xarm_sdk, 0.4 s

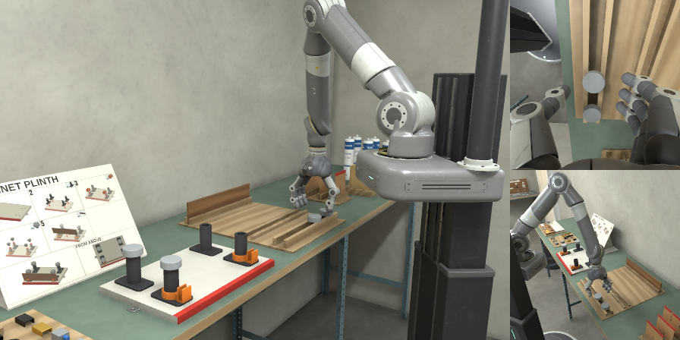R 210 -400 87, 0 0 -100, 80 -60 0, 88, tips 0 -56 176, 30 54 178, 0 55 178, -30 54 178. Base. Camera 512 1193 535, -5 -98 -20, -100 5 1
arm.set_servo_cartesian([209.8, -400.0, 87.2, 179.8, -0.1, 53.0])
arm.set_gripper_position(490)
arm.move_thumb(0.0, -56.5, 176.0)
arm.move_index(30.3, 54.1, 178.3)
arm.move_middle(0.0, 54.6, 178.2)
arm.move_ring(-30.3, 54.0, 178.2)
base.move(0.0, 0.0, 0.0)

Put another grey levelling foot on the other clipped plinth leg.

arm.set_servo_cartesian([209.2, -399.2, 82.6, 179.7, 0.0, 52.9])
arm.set_gripper_position(441)
arm.move_thumb(0.0, -50.5, 176.0)
arm.move_index(30.3, 48.1, 178.3)
arm.move_middle(0.0, 47.6, 178.2)
arm.move_ring(-30.3, 47.0, 178.2)
base.move(-0.1, 0.0, 0.0)
